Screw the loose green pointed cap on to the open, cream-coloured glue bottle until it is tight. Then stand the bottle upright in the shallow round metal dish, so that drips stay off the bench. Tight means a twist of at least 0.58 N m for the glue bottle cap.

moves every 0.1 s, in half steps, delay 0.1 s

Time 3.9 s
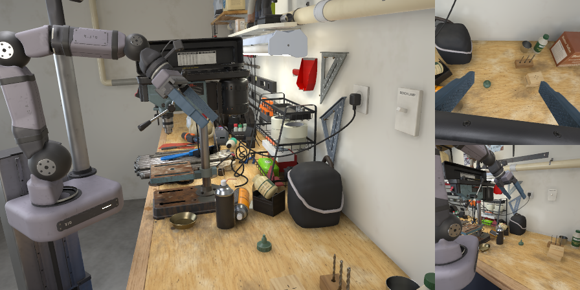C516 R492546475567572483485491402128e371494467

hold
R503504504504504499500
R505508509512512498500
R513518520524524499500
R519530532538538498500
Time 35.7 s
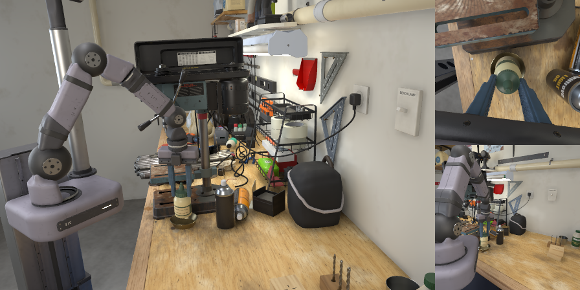C516 R461621526498600509599503490043e411502488

R500508500
R500510500
R500510500
R500510498
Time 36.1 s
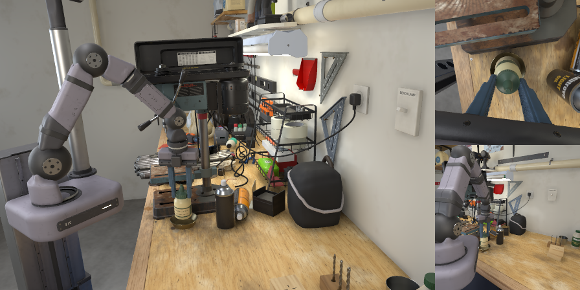C516 R461622526498600509599503490043e412502489

R500510498
R500510500
R500510500
R500510500
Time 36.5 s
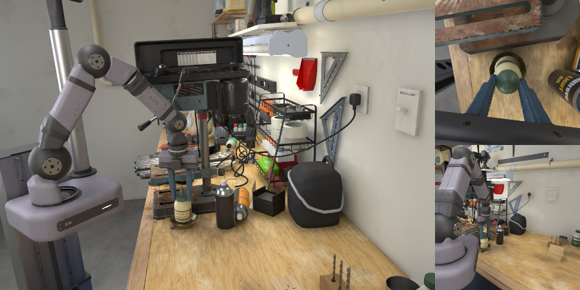C516 R461625525498600509599503490043e413503489

R500510500
R500510500
R500510500
R500508500
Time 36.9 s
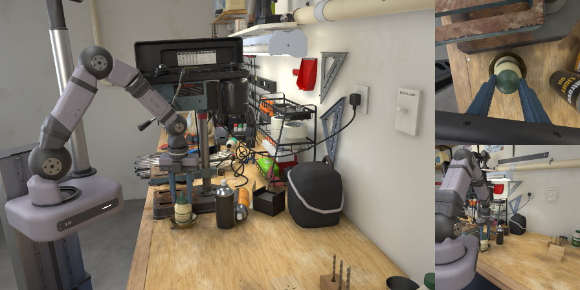C516 R461628526498600509599503490043e415504490

R500506500
R500498500
hold
hold
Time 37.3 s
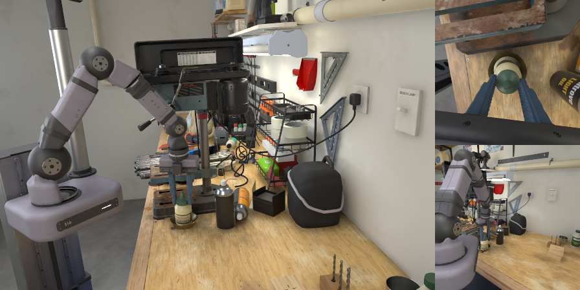C516 R461629526498600509599503490043e415505490

hold
hold
hold
R500500500500500500526
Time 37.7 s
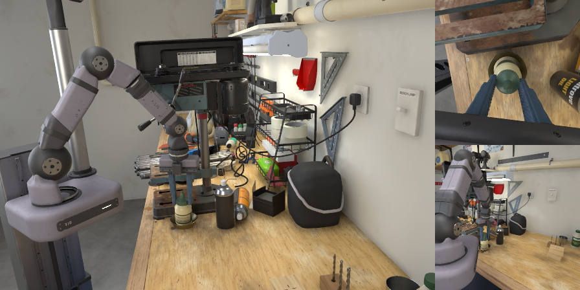C516 R461629526498600509599503490043e415505490

hold
hold
hold
hold
R500494498502500500500
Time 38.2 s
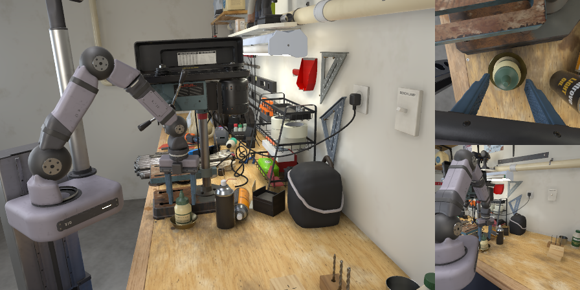C516 R461629526498600509599503490069e415505490

R499486496504500501500
R501472490507502503500
R504458483510500503500
R505448477519500503500
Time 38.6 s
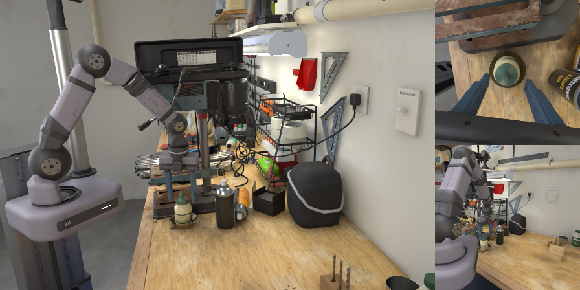C516 R461624524497599513599504489069e414503488

R506440469523500505500
R507436463527500504500
R506438461527500506500
R507444463525500506500
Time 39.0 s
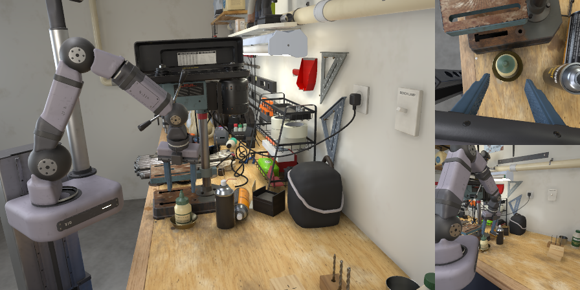C516 R462611517495595531599509491069e408499479

R507452467523500505500
R505468477517500504500
R502482488508500503500
R501492496
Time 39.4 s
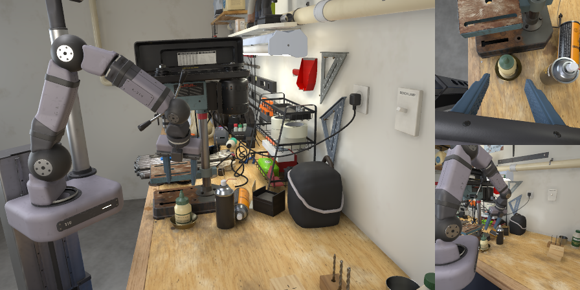C516 R463602511492589545599513492069e406497472

R502498498500500500500
hold
hold
hold
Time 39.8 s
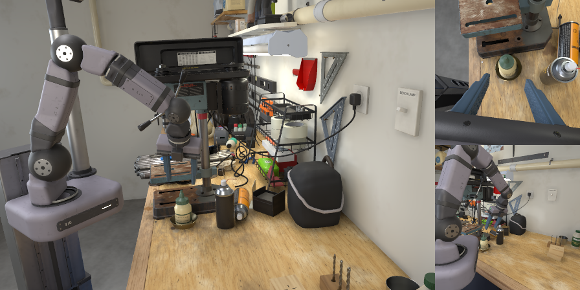C516 R464601510491589545599514492069e406497472

hold
hold
hold
hold
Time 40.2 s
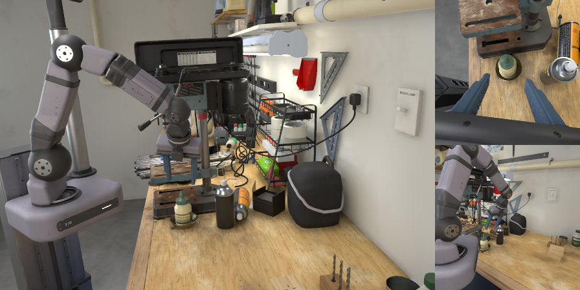C516 R464601510491589545599514492069e406497472

hold
hold
hold
hold
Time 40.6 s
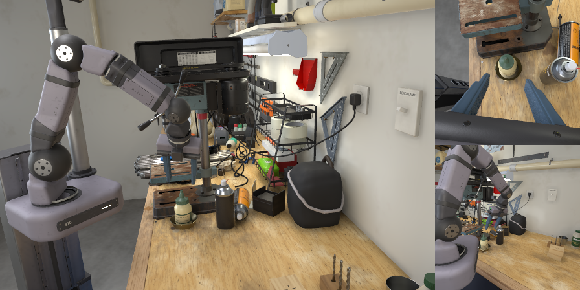C516 R464601510491589545599514492069e406497472

done
